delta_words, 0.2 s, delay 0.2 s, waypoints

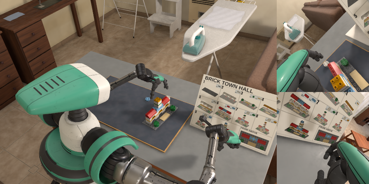R 334 1046 807, 0 100 1, 88 -1 48, 19, tips 17 23 106, 17 70 108, 6 43 74, -10 40 66, -21 39 60. L 40 984 1169, 1 100 0, -73 1 -68, 96, tips 15 12 123, 24 -106 124, 6 -106 126, -10 -40 66, -22 -39 60. Base. Camera 1148, -5 64 77, 100 8 0

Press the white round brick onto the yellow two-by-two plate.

R left 1 tipaway 0 open 1t500499500i500501500m500500500r500500500l500500500 L right 4 down 1 away 8 tipaway 0 close 7t500489502i500508501m500505500r500500500l501500500 B500500500
